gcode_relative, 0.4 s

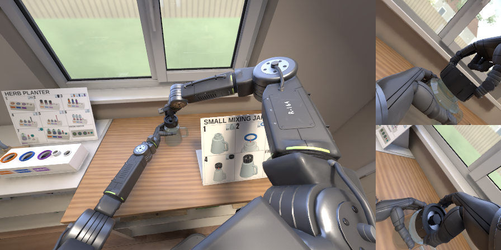R 601 -209 960, -1 -1 -100, 100 -1 -1, 66, tips 12 0 104, 20 79 105, 5 79 105, -8 34 51, -18 33 46. L 604 -206 895, -2 -100 -7, -100 2 0, 80, tips 14 9 103, 18 -82 105, 3 -84 106, -10 -86 103, -23 -88 85. Base. Head -29 43. Camera 126 -43 1375, 64 -36 -68, -49 -87 0

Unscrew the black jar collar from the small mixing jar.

T1 G91 G1 X0.6 Y0.0 Z0.0 A0.1 B0.2 C41.0 S51.4
T1 M100 (ring) 0.4 -0.2 -2.2
T1 M100 (little) -0.4 0.1 -1.2
T2 G91 G1 X0.0 Y0.0 Z0.0 A0.0 B0.0 C0.0 S64.8
